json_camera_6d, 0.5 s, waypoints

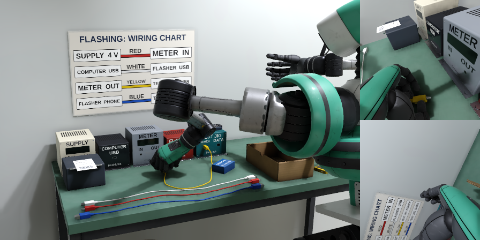R 305 -198 1391, -95 -17 24, 22 16 96, 96, tips 15 -12 123, 21 106 124, 4 106 125, -13 107 122, -28 104 102. L -54 170 1430, -16 79 59, 93 -8 35, 10, tips 17 -29 106, 17 -65 108, 6 -44 74, -10 -40 66, -21 -40 59. Base. Camera 527, 0 -97 -25
{"right": {"position": [0.305, -0.198, 1.391], "rotation": [0.204, -0.972, 0.112, 0.215, 0.156, 0.964], "gripper": 0.096, "thumb": [0.015, -0.012, 0.123], "index": [0.021, 0.106, 0.124], "middle": [0.004, 0.106, 0.125], "ring": [-0.013, 0.107, 0.122], "little": [-0.028, 0.104, 0.102]}, "left": {"position": [-0.054, 0.170, 1.430], "rotation": [-0.327, -0.609, 0.723, 0.932, -0.081, 0.353], "gripper": 0.010, "thumb": [0.017, -0.029, 0.106], "index": [0.017, -0.065, 0.108], "middle": [0.006, -0.044, 0.074], "ring": [-0.010, -0.040, 0.066], "little": [-0.021, -0.040, 0.059]}, "base": [0.000, 0.000, 0.000]}

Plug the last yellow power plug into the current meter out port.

{"right": {"position": [0.305, -0.198, 1.391], "rotation": [0.204, -0.973, 0.111, 0.216, 0.155, 0.964], "gripper": 0.096, "thumb": [0.015, -0.012, 0.123], "index": [0.021, 0.106, 0.124], "middle": [0.004, 0.106, 0.125], "ring": [-0.013, 0.107, 0.122], "little": [-0.028, 0.104, 0.102]}, "left": {"position": [-0.052, 0.177, 1.423], "rotation": [-0.144, -0.721, 0.678, 0.985, -0.040, 0.167], "gripper": 0.011, "thumb": [0.018, -0.028, 0.106], "index": [0.017, -0.065, 0.107], "middle": [0.006, -0.044, 0.074], "ring": [-0.010, -0.040, 0.066], "little": [-0.021, -0.040, 0.059]}, "base": [0.000, 0.000, 0.000]}
